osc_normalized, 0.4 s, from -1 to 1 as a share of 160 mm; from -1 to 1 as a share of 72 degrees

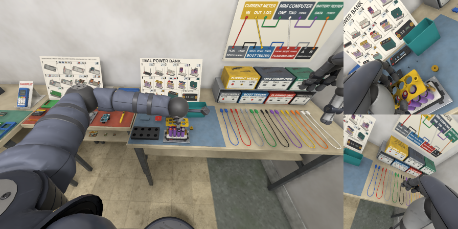R 444 -193 440, 0 0 -100, 100 0 0, 96, tips 15 -12 123, 21 106 124, 4 106 125, -13 107 122, -28 104 102. L 541 145 127, -1 4 -100, -95 -31 0, 27, tips 16 -18 107, 16 -75 108, 7 -45 63, -10 -42 56, -22 -42 51. Base. Camera 126 28 621, 66 24 -71, 34 -94 0

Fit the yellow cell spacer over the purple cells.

[0.000, 0.000, 0.000, 0.000, 0.000, 0.000, -1.00, 0.000, 0.000, 0.000, 0.000, 0.000, 0.000, 0.000, 0.000, 0.000, 0.000, 0.000, 0.000, 0.000, 0.000, 0.000, 0.003, -0.006, -0.062, -0.010, -0.010, -0.003, 0.76, 0.000, 0.000, 0.000, 0.000, 0.000, 0.000, 0.000, 0.000, 0.000, 0.000, 0.000, 0.000, 0.000, 0.000, 0.000, 0.000, 0.000, 0.000]
